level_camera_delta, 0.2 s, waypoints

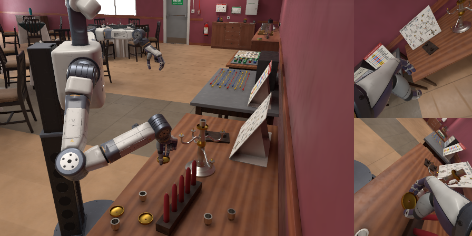R -47 619 996, 0 100 0, 24 0 97, 48, tips 15 8 125, 24 71 125, 6 71 126, -10 42 56, -22 42 51. L -134 395 1698, 0 100 0, -97 0 24, 55, tips 15 -12 125, 24 -82 125, 6 -82 126, -10 -40 66, -21 -39 59. Base. Camera 769, 1 40 92, 100 -2 0

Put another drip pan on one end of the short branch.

R535416552500499500486t501516499i499491498m500492498r501499501l501500501 L500500500500500500501t500500500r500500500l500500499 B500500500
